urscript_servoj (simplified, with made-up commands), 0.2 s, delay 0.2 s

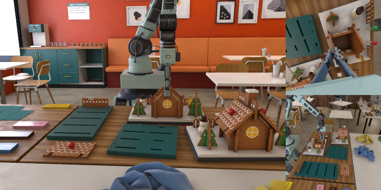R joints -68 25 -58 120 29 50 85, 402 136 138, -1 0 -100, -100 2 1, 7. Torso joints 351. Base. Camera 1453 90 382, -97 -5 -24, -5 100 -1
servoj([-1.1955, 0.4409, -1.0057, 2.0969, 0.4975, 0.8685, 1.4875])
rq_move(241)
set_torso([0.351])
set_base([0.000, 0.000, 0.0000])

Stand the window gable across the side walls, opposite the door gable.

servoj([-1.1995, 0.4402, -1.0063, 2.1017, 0.4976, 0.8598, 1.4890])
rq_move(255)
